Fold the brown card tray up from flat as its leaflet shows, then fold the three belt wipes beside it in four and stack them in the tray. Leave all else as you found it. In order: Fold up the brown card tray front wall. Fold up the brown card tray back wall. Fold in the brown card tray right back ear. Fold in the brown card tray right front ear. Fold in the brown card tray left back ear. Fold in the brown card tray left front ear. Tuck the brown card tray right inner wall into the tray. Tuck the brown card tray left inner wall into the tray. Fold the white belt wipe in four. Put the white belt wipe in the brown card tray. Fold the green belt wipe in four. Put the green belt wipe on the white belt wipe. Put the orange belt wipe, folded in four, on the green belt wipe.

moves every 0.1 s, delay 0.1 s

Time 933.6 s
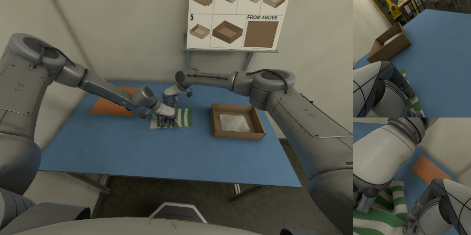C550 R491639390498600500400498508000t516537634i521550634m505548634r489552631e571560329 L489646361500600500400500499027t514479634i516419636m506453580r489456571e406539334 E505550

Rt502521492 L499491498t500498500i500501500
Rt502521492 L496493499t501490500i501508500
Rt502521492 L493493500t501484498i502516498m501500497r500500497
Rt502521492 L491493501500500498500t502478495i503521495m501500496
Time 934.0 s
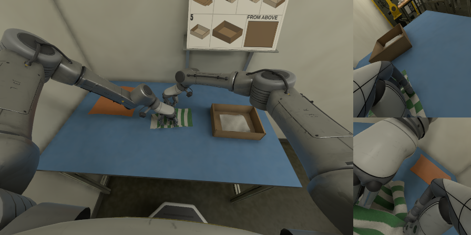C550 R491639390498600500400498508000t516537634i521550634m505548634r489552631e571560329 L488643360500600500400500499024t514477634i516419636m506454580r489456571e404537333 E505550

Rt502521492 L491494502500500496500t499505500i499499500m500499501r500500501
Rt502521492 L490496502500500493500t498512502
Rt502521492 L490497503500500492500
Rt502521492 L490498504500500491500m500500501
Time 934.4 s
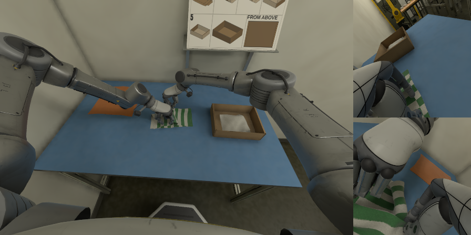C550 R491639390498600500400498508000t516537634i521550634m505548634r489552631e571560329 L484641362507600500400507499022t514476634i516422635m507453580r489456571e395542329 E505550

Rt502521492 L491501503500500493500i500499500
Rt502521492 L491505502501499495500
Rt502521492 L493506501501499497500
Rt502521492 L495506499500500499500
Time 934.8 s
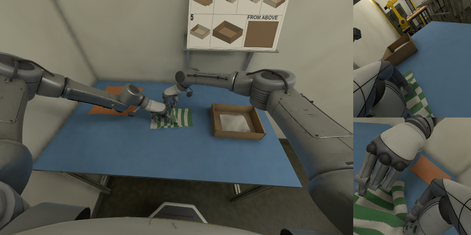C550 R491639390498600500400498508000t516537634i521550634m505548634r489552631e572560329 L480642363517599500401517499026t514478634i516421635m507453580r489456571e388549325 E505550

Rt502521492 L498504499
Rt502521492 L500501499
Rt502521492
Rt502521492
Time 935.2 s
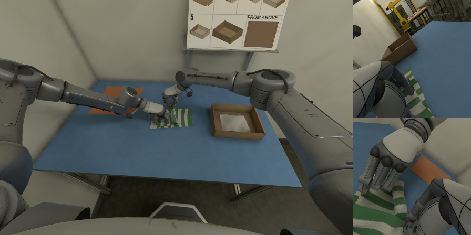C550 R491639391498600500400498508000t516537634i521550634m505548634r489552631e572560329 L479644363517599500401517499026t514478634i516420635m507453580r489456571e388550325 E505550

Rt502521492
Rt502521492 L501500499
Rt502521492 L501503499
Rt502521492 L501504499
Rt502521492 L501503499
Rt502521492
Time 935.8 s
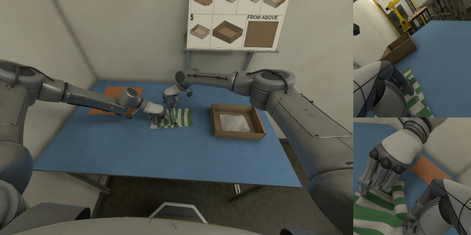C550 R491639391498600500400498508000t516537634i521550634m505548634r489552631e572560329 L479645364517599500401517499026t514478634i516420635m507453580r489456571e388551325 E505550

Rt502521492
Rt502521492 L500501499
Rt502521492 L499501499
Rt502521492 L497501500
Rt502521492 L495501500
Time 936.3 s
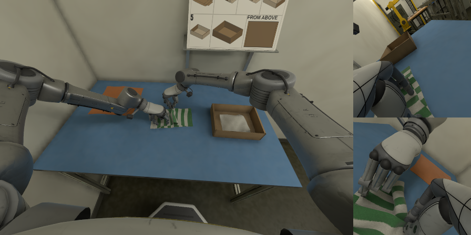C550 R491639391498600500400498508000t516537634i521550634m505548634r489552631e571560329 L479646364517599500401517499024t514477634i516420635m507453580r489456571e388551325 E505550

Rt502521492 L494501500
Rt502521492 L493500501t499504501
Rt502521492 L493500501
Rt502521492 L493500501t499506501
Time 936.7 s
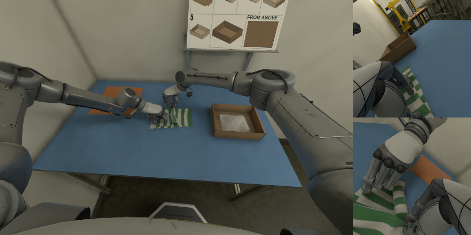C550 R491639391498600500400498508000t516537634i521550634m505548634r489552631e571560329 L476646364517599500401517499022t514475634i516420635m507453580r489456571e387551324 E505550

Rt502521492 L494501501t499506501
Rt502521492 L495501501t499507500
Rt502521492 L496501500
Rt502521492 Lt499508500
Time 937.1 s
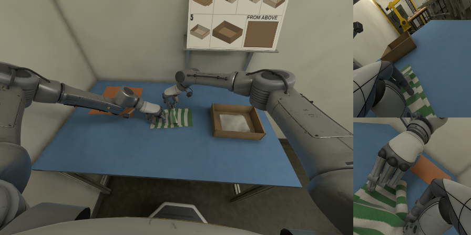C550 R491639391498600500400498508000t516537634i521550634m505548634r489552631e571560329 L474646365517599500401517499023t514476634i516420635m507453580r489456571e386551323 E505550

Rt502521492 Lt499508501
Rt502521492
Rt502521492
Rt502521492 Lt499508501
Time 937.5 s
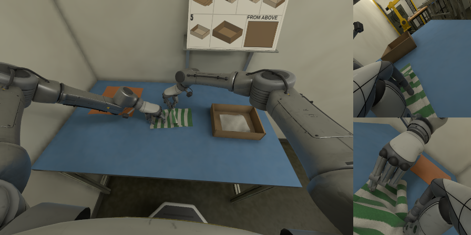C550 R491639391498600500400498508000t516537634i521550634m505548634r489552631e571560329 L474645365517599500401517499025t514477634i516420635m507453580r489456571e386551323 E505550

Rt502521492
Rt502521492 Lt499507501i500499500
Rt502521492 L499500499t500499500i500503500
Rt502521492 L499498499t501497500i500504500
Rt502521492 L501495499t501496500
Rt502521492 L503492498t501496500i500504500
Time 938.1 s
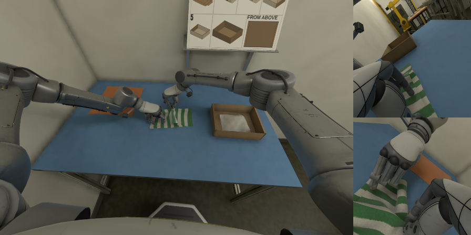C550 R491639390498600500400498508000t516537634i521550634m505548634r489552631e572560329 L474645365517599500401517499021t514475634i516423635m507453580r489456571e386550323 E505550

Rt502521492 L506492497i500504500
Rt502521492 L509494496t501497500i500504500
Rt502521492 L514494495
Rt502521492 L518493493t501490498i501510498m500500497r500500498
